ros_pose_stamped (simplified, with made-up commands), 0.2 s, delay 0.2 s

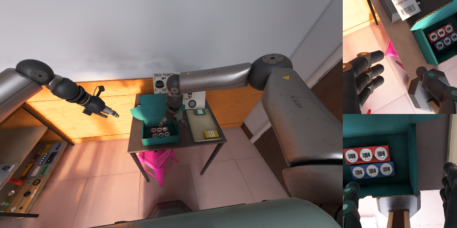R 566 -69 936, 15 0 -99, 0 -100 0, 126, tips 0 -76 145, 23 74 147, 0 74 147, -23 74 147. L 595 265 1036, 29 -29 -91, -51 -85 10, 50, tips 0 35 145, 23 -33 147, 0 -33 147, -23 -33 147. Base. Camera 135 -7 1486, 68 -8 -73, -12 -99 0
right_pose: {position: {x: 0.5656, y: -0.0687, z: 0.9356}, orientation: {x: -0.997, y: -0.002, z: -0.077, w: 0.002}}
right_gripper: {position: 0.1261}
right_thumb: {thumb_x: 0.0000, thumb_y: -0.0757, thumb_z: 0.1453}
right_index: {index_x: 0.0230, index_y: 0.0741, index_z: 0.1470}
right_middle: {middle_x: 0.0000, middle_y: 0.0743, middle_z: 0.1466}
right_ring: {ring_x: -0.0230, ring_y: 0.0739, ring_z: 0.1467}
left_pose: {position: {x: 0.5946, y: 0.2649, z: 1.0361}, orientation: {x: 0.945, y: -0.250, z: 0.182, w: 0.104}}
left_gripper: {position: 0.0504}
left_thumb: {thumb_x: 0.0000, thumb_y: 0.0350, thumb_z: 0.1451}
left_index: {index_x: 0.0230, index_y: -0.0331, index_z: 0.1467}
left_middle: {middle_x: 0.0000, middle_y: -0.0331, middle_z: 0.1467}
left_ring: {ring_x: -0.0230, ring_y: -0.0331, ring_z: 0.1467}
base: {forward: 0.0000, left: 0.0000, turn_left: 0.000}

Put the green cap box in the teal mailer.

right_pose: {position: {x: 0.5669, y: -0.1732, z: 0.9389}, orientation: {x: -0.996, y: 0.003, z: -0.087, w: 0.000}}
right_thumb: {thumb_x: 0.0000, thumb_y: -0.0752, thumb_z: 0.1454}
right_index: {index_x: 0.0230, index_y: 0.0733, index_z: 0.1471}
right_middle: {middle_x: 0.0000, middle_y: 0.0736, middle_z: 0.1467}
right_ring: {ring_x: -0.0230, ring_y: 0.0731, ring_z: 0.1469}
left_pose: {position: {x: 0.5947, y: 0.2648, z: 1.0357}, orientation: {x: 0.945, y: -0.250, z: 0.182, w: 0.103}}
left_gripper: {position: 0.0501}
left_thumb: {thumb_x: 0.0000, thumb_y: 0.0348, thumb_z: 0.1452}
left_index: {index_x: 0.0230, index_y: -0.0329, index_z: 0.1469}
left_middle: {middle_x: 0.0000, middle_y: -0.0329, middle_z: 0.1469}
left_ring: {ring_x: -0.0230, ring_y: -0.0329, ring_z: 0.1469}
base: {forward: 0.0000, left: -0.0001, turn_left: 0.000}
